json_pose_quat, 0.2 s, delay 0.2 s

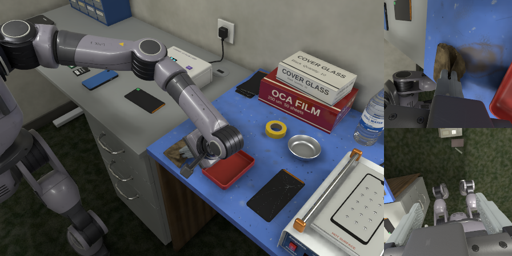R 403 11 392, 0 0 -100, 0 -100 0, 94. L 370 456 31, -70 2 -71, 71 -3 -70, 3. Camera 798 97 667, -53 48 -70, 70 71 -5
{"right": {"position": [0.403, 0.011, 0.392], "rotation": [0.000, -1.000, 0.000, 0.000], "gripper": 0.094}, "left": {"position": [0.370, 0.456, 0.031], "rotation": [0.272, -0.666, -0.642, 0.265], "gripper": 0.003}}

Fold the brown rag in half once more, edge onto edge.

{"left": {"position": [0.369, 0.457, 0.032], "rotation": [0.272, -0.666, -0.642, 0.266], "gripper": 0.026}}
